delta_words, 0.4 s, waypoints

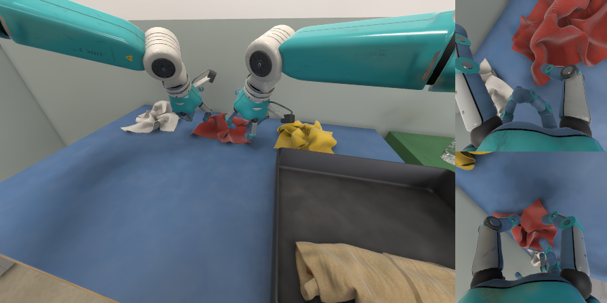R 46 219 437, -13 86 50, -97 -2 -23, 46, tips 0 -30 123, 32 0 123, 0 30 123, -101 0 103. L -99 220 486, 11 84 54, 98 0 -21, 46, tips 0 30 123, 98 0 106, 0 -30 124, 17 0 79. Base. Head 11 35. Camera 276, 0 58 81, 100 0 0

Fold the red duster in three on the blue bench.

R down 3 away 1 tipaway 0 open 1t500500499i486500496m500500500r500500500 L down 3 away 1t500501501i500500501m500500500r500500500 B500500500 E500500
